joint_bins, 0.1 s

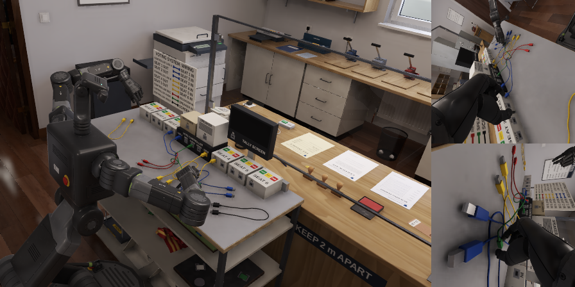R joints 80 66 -95 125 38 -32 -11, 482 -185 874, 68 -12 -73, 18 98 0, 10, tips 15 29 124, 15 65 126, 6 44 75, -10 40 66, -22 39 60. L joints 133 66 -121 75 -41 77 88, 506 401 1073, 34 0 -94, 0 100 0, 20, tips 15 -22 125, 15 -71 125, 6 -43 74, -10 -40 66, -21 -39 60. Torso joints 250. Base. Camera -513 -1277 1941, 62 62 -49, 74 -67 9

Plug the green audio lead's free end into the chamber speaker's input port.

123 127 132 131 117 121 139 27 128 128 128 128 128 128 128 128 128 128 128 128 128 128 128 128 128 128 128 128 128 128 54 128 128 128 128 128 128 128 128 128 128 128 128 128 128 128 128 128 128 128
